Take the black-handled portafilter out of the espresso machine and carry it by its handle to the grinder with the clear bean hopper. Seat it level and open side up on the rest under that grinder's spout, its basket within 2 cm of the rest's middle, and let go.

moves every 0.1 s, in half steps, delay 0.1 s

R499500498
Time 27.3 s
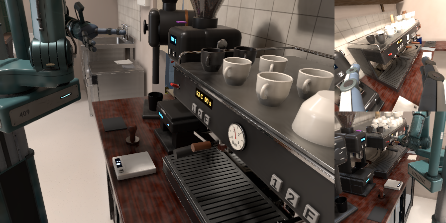C525 R455534451583510445444520419106t500437622i510562623m490562623e417486445

R499502498
R497510497e501512502
R497522497e500524500
R499532498e500536500
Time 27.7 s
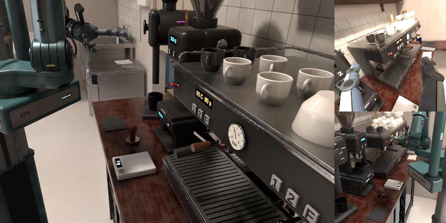C525 R455536451583510445444520419106t500437622i510562623m490562623e417487445

R499542498e500540504
R498552496e498546510
R498550496e498546510
R497544497e500542504
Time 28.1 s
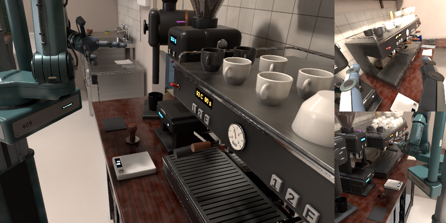C525 R455546451583510445444520419106t500437622i510562623m490562623e417495446

R497540499e501542502
R499540498e500544500
R499542498e501542502
R498544496e500544504
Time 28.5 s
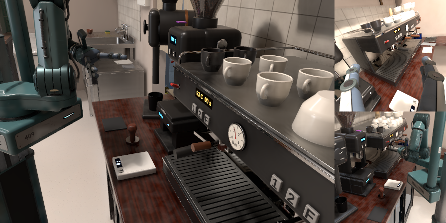C525 R455555451583510445444520419106t500437622i510562623m490562623e416504446

R497540499e500542500
R497540499e500542500
R498542496e501542502
R498542496e501542502
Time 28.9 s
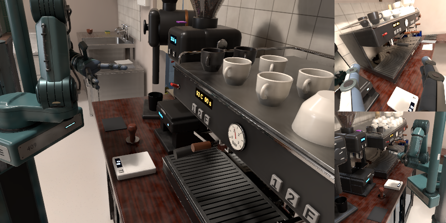C525 R455564451583510445444520419106t500437622i510562623m490562623e416513446

R499540498e500542500
R499538498e500542500
R498538496e501540502
R497538499e501540502
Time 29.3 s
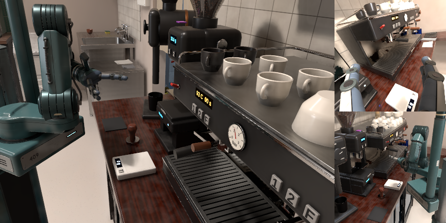C525 R455573451583510445444520419106t500437622i510562623m490562623e416522446

R497540499e501542502
R499540498e500542500
R499534498e502540495
R498522496e503532492
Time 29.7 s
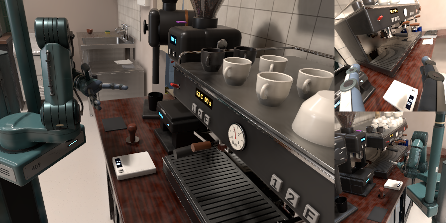C525 R455581451583510445444520419106t500437622i510562623m490562623e417531446

R498510496e502518495
hold
hold
R497504488507504501500t500501500i500499500m500499500
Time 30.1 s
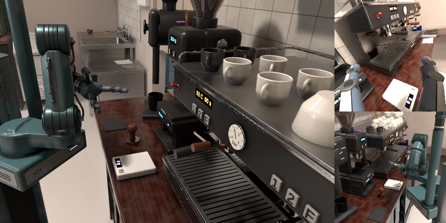C525 R455583451583510445444520419106t500437622i510562623m490562623e417535444

R496506476514508502500t500510500i500490500m500490500
R493506464524514505500t500512500i500488500m500488500
R491508460529516507500t500511499i500489499m500489499
R490508458532518508500t500508499i500490499m500490499
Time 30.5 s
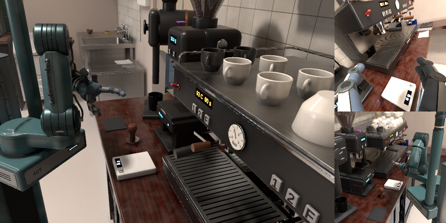C525 R454584446578519441438528427091t500447623i510552624m490552624e418534439

R491508460534518507500t500506500i500489500m500489500
R493508464535518509500t500506500i500488500m500488500e494498437
R493506466535518509500t500506500i500488500m500488500
R495504465536518506500t500507500i500490500m500490500
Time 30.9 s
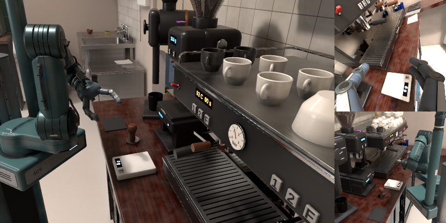C525 R453587438569539438427540444070t500455622i510539623m490539623e419533426

R498506470536516506500t500508500i500495500m500495500e488500439
R500506476536516506500t500508500i500497500m500497500e480500441
R501504473536516506500t500505500i500499500m500499500e474500442
R504502474536516506500t500505500i500492499m500492499e471502445
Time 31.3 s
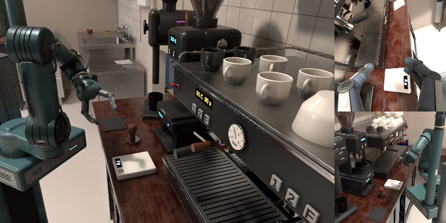C525 R452588432559558443420548466054t500464622i510532623m490532623e416533413

R505502476536516506500t500502500i500499500m500499500e466502447
R507502477537516503500t500508499i500494499m500494499e460502454
R509502476537516503500t500502500i500503500m500503500e453500459
R514502476536516502500e448500466
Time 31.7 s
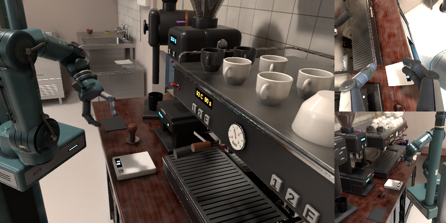C525 R454589428550574454415551489044t500469622i510527623m490527623e409533402

R515502476536516502500e447500473
R517502475536516502500e448500482
R519500474538516501500e451500489
R524500474537516499500e456498495
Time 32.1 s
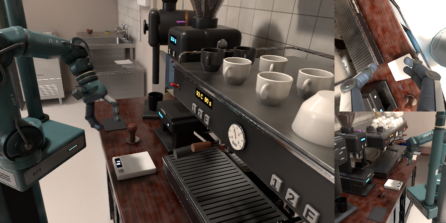C525 R458590423544585470414549513048t500469622i510531623m490531623e398533396

R525502473537516499500e462498504
R529502472535516500500e471498509
R532500468534518498500e484500507
R536500467535518495500
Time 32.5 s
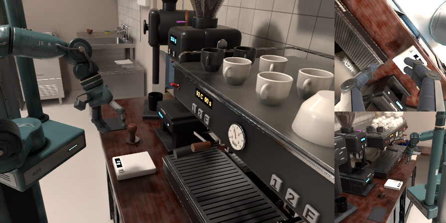C525 R464590417541590488417543536048t500468622i510531623m490531623e390533397

R538500463535520495500
R541500460533520496500
R543500459533520496500
R545500454533522496500
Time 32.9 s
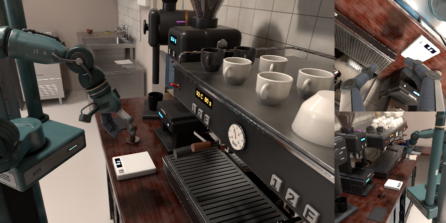C525 R472590410543590505425533557048t500468622i510531623m490531623e391533397

R548500450532524494500
R551500447531524495500
R554500443529526496500
R555502441529528496500
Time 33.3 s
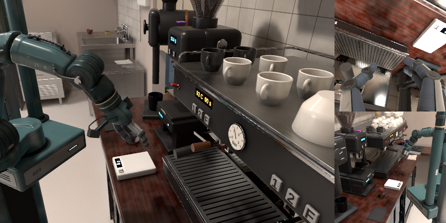C525 R483590399547586518437519575048t500468622i510531623m490531623e398534396

R555502443526528495500
R553504448523528497500
R548506455519528498500
R539506465513520499500
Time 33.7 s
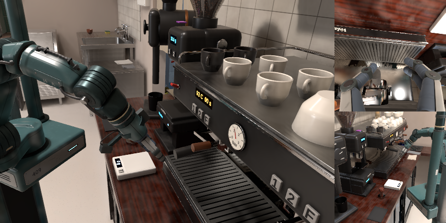C525 R495591387553581524454504589048t500468622i510531623m490531623e409537391

R531504475506512499500
R517502488
hold
R496498502
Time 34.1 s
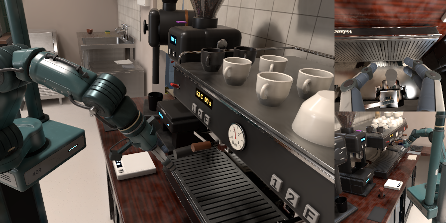C525 R501592383555580523462500592048t500468622i510531623m490531623e415540388

hold
hold
hold
hold
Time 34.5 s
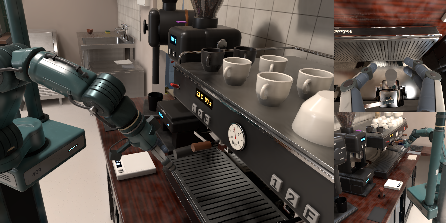C525 R501592383555580523462500592048t500468622i510531623m490531623e415540388

R496498502
hold
hold
hold
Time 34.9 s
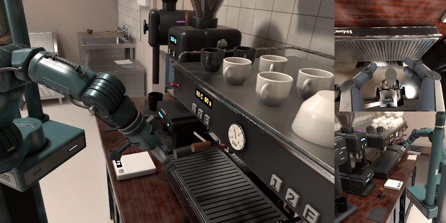C525 R501592383555580523462500592048t500468622i510531623m490531623e415540388

R510502507t500509500i500492500m500492500
R522508510t500504499i500497500m500497500
R535516515t500515496i500489498m500489498
R545520517t500505500i500495500m500495500
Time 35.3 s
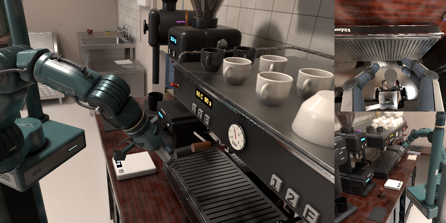C525 R504593384555580523461500592039t500474622i510527623m490527623e417540388

R550518519501502497500t500503501
R550516519t500501501i500498501m500498501
R546512519t500515495i500489497m500489497
R538508516t500503500i500498500m500498500
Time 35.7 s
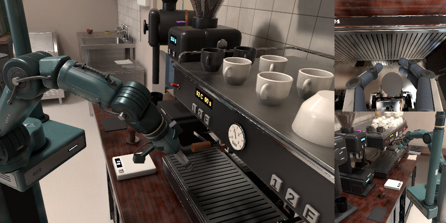C525 R515598388556580523462500593027t500480622i510521623m490521623e427544389

R527504512t500496501i500501501m500501501
R518502507
R509500505500500500500
hold
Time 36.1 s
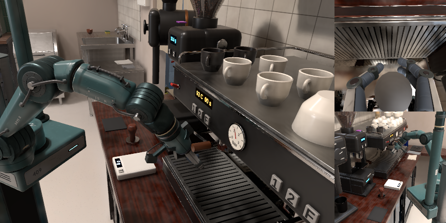C525 R521599390556580523462500593025t500480622i510520623m490520623e433546390

hold
hold
hold
hold
